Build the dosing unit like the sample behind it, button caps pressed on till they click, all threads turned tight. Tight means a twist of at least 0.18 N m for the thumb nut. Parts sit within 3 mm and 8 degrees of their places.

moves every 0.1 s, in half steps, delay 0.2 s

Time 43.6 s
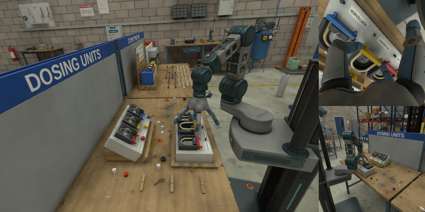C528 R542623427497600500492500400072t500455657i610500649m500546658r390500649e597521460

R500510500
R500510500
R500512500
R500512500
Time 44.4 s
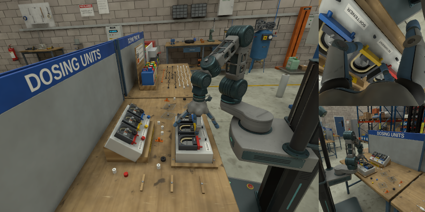C528 R542628427497600500492500400072t500455657i610500649m500546658r390500649e594521458

hold
hold
R500500500500502500500t500504499m500494499r501500500
Rt500501500m500498500
R500500500500502500500t500499500m500501500r499500500
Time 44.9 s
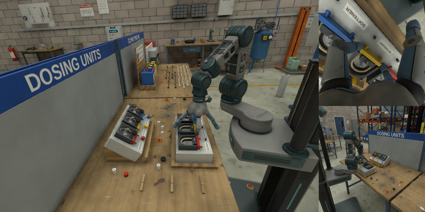C528 R542629426496600500492500400072t500455657i610500649m500546658r390500649e594521458

Rt500497500m500503500r499500500
Rt500495500m500505500
Rt500496500
R500498500i505500496m500502500r495500496
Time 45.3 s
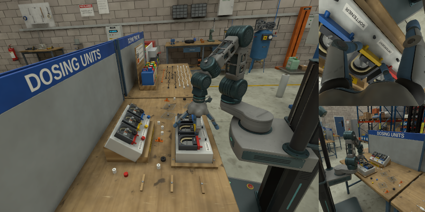C528 R542629426496600500491500400075t500454658i610500649m500548658r389500649e594521458

R500490500i509500493r491500493
R500480500i511500492r489500492
R500468500r491500493
R502460499i506500495r494500495
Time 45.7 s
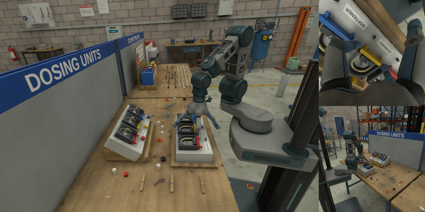C528 R542629427497600500491500400082t500450658i614500646m500551658r386500646e594521458

R502464499r497500497
R500474500i502500498r498500498
R498486501
R500494500i501500499
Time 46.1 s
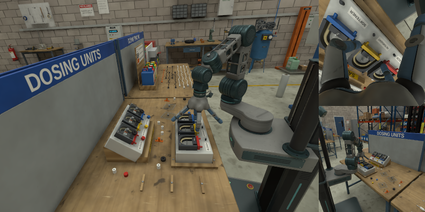C528 R543621426496600500491500400082t500450658i623500639m500551658r377500639e598521460

hold
hold
hold
Rt500495501i497500502m500504501r503500502
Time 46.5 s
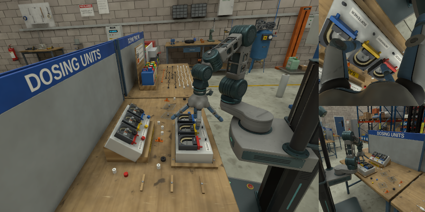C528 R543619426496600500491500400082t500450658i624500638m500551658r376500638e599521461

Rt500483503i489500509m500517503r511500509
Rt500472503i478500515m500532502r522500515
Rt500465499i474500516m500537499r526500516
Rt500476498i479500512m500528497r521500512
Rt500484497
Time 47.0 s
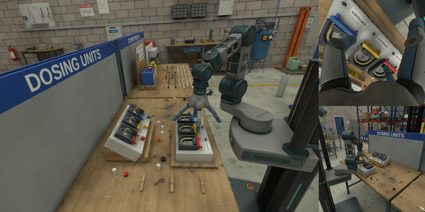C528 R543619426496600500491500400125t500428661i610500649m500572661r390500649e599521461

hold
hold
R502492512500504500500t500503499i496500500m500498499r504500500
R507484530500508500500t500512500i488500500m500489500r512500500
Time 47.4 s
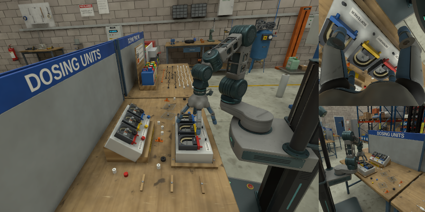C528 R543619426496600500491500400161t500407658i594500658m500592658r406500658e599521461

R510482558500514500500
R515488580500518500500t500511499i489500499m500489499r511500499
R517496602499524498500t500511499i490500499m500490499r510500499
R521500618499528498500t500511500i489500500m500490500r511500500
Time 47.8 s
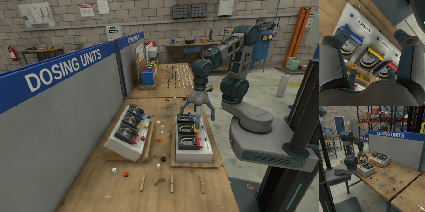C528 R544616435496600500483500401146t500418658i583500658m500583658r417500658e604521464

R523506626499532498500t500513500i488500500m500488500r512500500
R521510627500532500500t500513500i488500500m500488500r512500500
R521512627502532499500t500512500i488500500m500489500r511500500e515498503
R521514627502530499500t500512500i488500500m500489500r512500500e503498510
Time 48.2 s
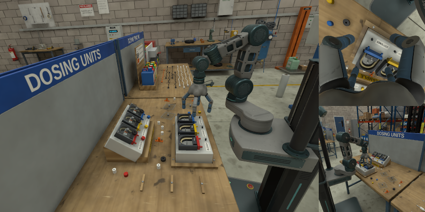C528 R549617460497600499463498407120t500432657i571500658m500571658r429500658e615522465

R523516626502530499500t500512500i488500500m500488500r512500500
R520518625502530499500t500512500i488500500m500488500r512500500
R519520626502532499500t500512500i488500500m500488500r512500500
R521520627502532499500t500512500i488500500m500488500r512500500
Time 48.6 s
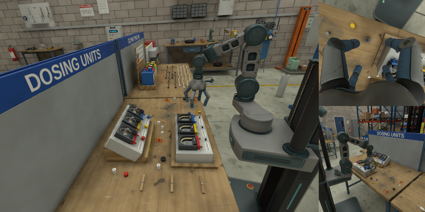C528 R553620487498600499443499418091t500447657i557500658m500557658r443500658e616521467

R520520625502530499500t500512500i488500500m500488500r512500500
R519522623502530499500t500512500i488500500m500487500r512500500
R519526626503532501500t500505500i487500500m500487500r513500500
R518528624503530501500t500505500i489500500m500489500r511500500
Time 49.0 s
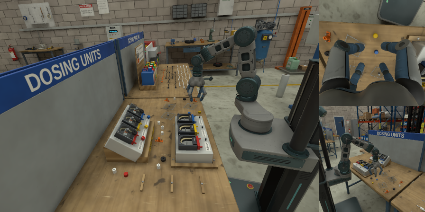C528 R558624514499600499426499433063t500462657i543500658m500544658r457500658e610523475

R517530622502530499500t500503500i494500500m500494500r506500500
R517532618502530499500i497500499m500496499r503500499
R515534605502526499500t500509497i488500495m500488495r512500495e483544570
R512534587503520501500t500501500i499500500m500499500r502500500
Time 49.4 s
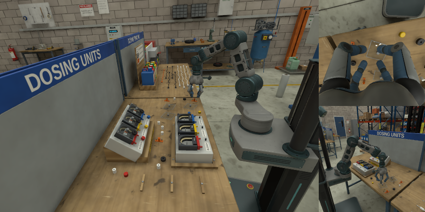C528 R563631540500600499413499451045t500469657i532500658m500532658r468500658e603529489

R506534558503514501500m500501501
R499530532503508501500
R496518514
Rt500499500
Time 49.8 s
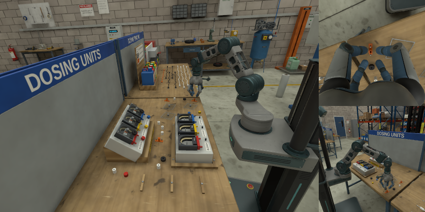C528 R566638556500600499407499463039t500471657i529500657m500529657r471500657e600537502

R497500499502500499500r499500500
hold
hold
R499514498500498500500t500505500i495500500m500495500r505500500
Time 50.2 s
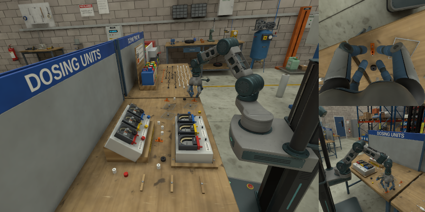C528 R566639557500600500407500464042t500470657i530500657m500530658r470500658e599539504

R498530496500494500500
R498536496i495500500m500495500r505500500
R499532498t500505500i495500500m500495500r505500500
R502522499t500505500i495500500m500495500r505500500
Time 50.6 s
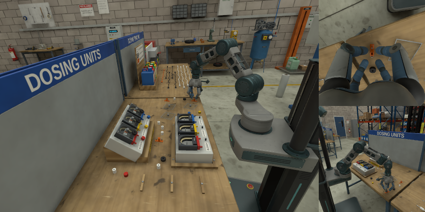C528 R565644557500600500408500461034t500474657i527500658m500527658r474500658e598540505

R500514500t500505500i495500500m500495500r505500500
R500506500500502500500t500505500i495500500m500494500r505500500
Rt500505500i495500500m500495500r505500500
Rt500505500i495500500m500494500r505500500
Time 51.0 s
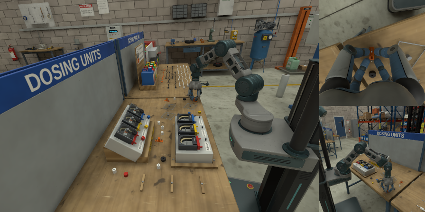C528 R565648557500600500408500461023t500479657i521500658m500521658r479500658e597542506

R500498500500498500500t500505500i495500500m500494500r505500500
Rt500505500i495500500m500494500r505500500
R500500500t500503500i495500500m500497500r505500500
Rt500500499i497500500m500500499r501500500
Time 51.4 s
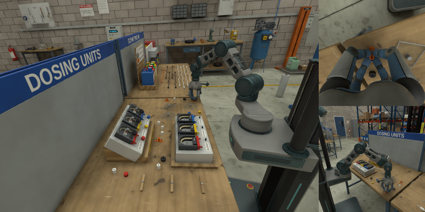C528 R565648557500600500408500461012t500485658i516500658m500515658r484500658e597542506

Rt500504498i495500497m500493496r506500497
R500498500t500507496i491500494m500488494r510500494
R499486498t500509496i488500493m500485493r514500493
R498474496500498500500r513500493
R493470479500490500500
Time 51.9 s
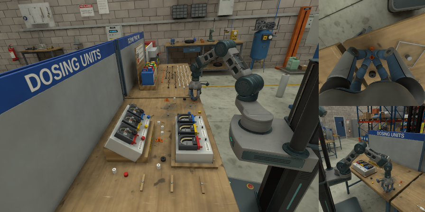C528 R565648557500600500408500461009t500486657i514500658m500514658r486500658e597542506

R485472458500478500500m500487493
R477472431500464500500
R470468409498452501500
R464462392497444499500
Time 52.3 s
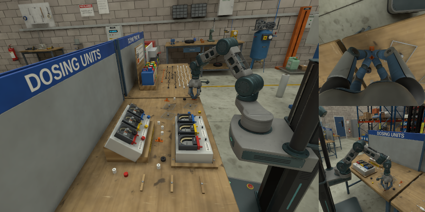C528 R564642552500600500411500454008t500486657i514500657m500514658r486500658e598538502

R461460383499438498500
R459462379500436500500
R458462377498436501500
R458462377497436499500
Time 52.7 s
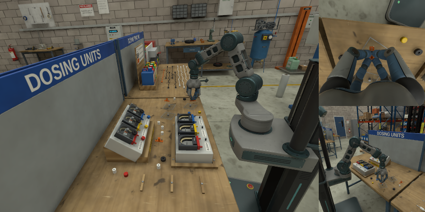C528 R557635531500600500436500423008t500486657i514500657m500514658r486500658e600530488

R458464377499434498500e514486450
R457466376499434498500
R458466377497436499500
R455468377497436499500
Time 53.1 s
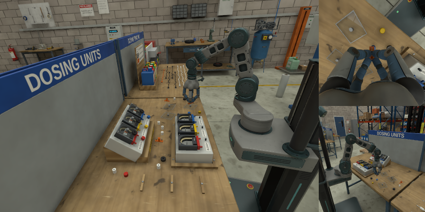C528 R548627505500600501478501402008t500486657i514500657m500514658r486500658e603524475

R457472376498434501500
R458478377498434501500
R459484384497438499500
R465496399497448499500
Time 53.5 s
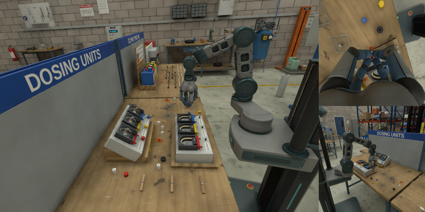C528 R539620478500600500526500403008t500486657i514500657m500514658r486500658e603523468

R473508419498458501500
R484520452498474501500
R492528477500488500500
R496520493
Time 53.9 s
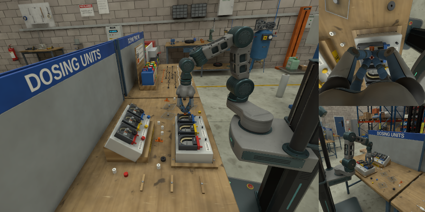C528 R532619457500600500562500421008t500486657i514500657m500514658r486500658e596523463

hold
R501500502
hold
hold
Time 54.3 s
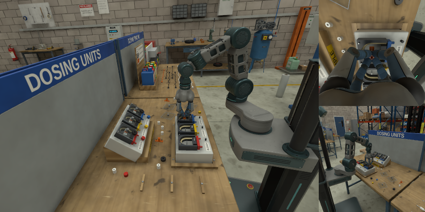C528 R530623453500600500566500425008t500486657i514500657m500514658r486500658e593523462

R499502498498500501500
R499504498
R500508500
R500510500
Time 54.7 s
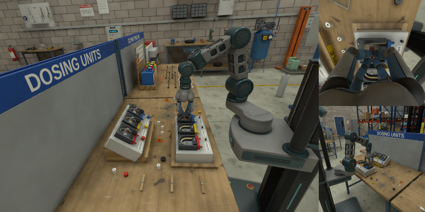C528 R530623453500600499566500425008t500486657i514500657m500514658r486500658e593523463

R500512500
R500512500
R500512500
R500510500
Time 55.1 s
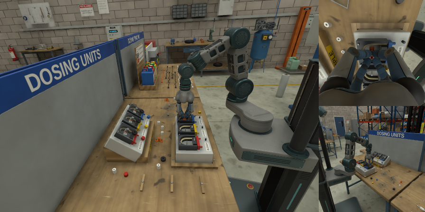C528 R530625453500600499566499425008t500486657i514500657m500514658r486500658e592523462

R500510500
R500512500
R500510500
hold
